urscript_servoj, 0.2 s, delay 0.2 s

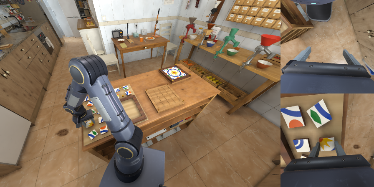R joints 2 26 -14 112 -21 40 55, 407 -305 24, -1 0 -100, 80 59 0, 48. L joints -22 10 -1 83 -19 94 21, 406 184 323, 0 0 -100, 0 100 0, 110. Torso joints 513. Base. Head -79 47. Camera -12 -79 666, 13 -67 -73, -98 -20 0
servoj([0.0356, 0.4491, -0.2435, 1.9545, -0.3693, 0.6984, 0.9632]) # right
rq_move(143) # right
servoj([-0.3844, 0.1707, -0.0166, 1.4532, -0.3234, 1.6445, 0.3645]) # left
rq_move(0) # left
set_torso([0.513])
set_base([0.000, 0.000, 0.0000])
set_head([-1.3731, 0.8197])

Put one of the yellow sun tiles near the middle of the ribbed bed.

servoj([0.0315, 0.4447, -0.2436, 1.9574, -0.3700, 0.7009, 0.9662]) # right
rq_move(165) # right
set_base([0.000, 0.000, 0.0001])
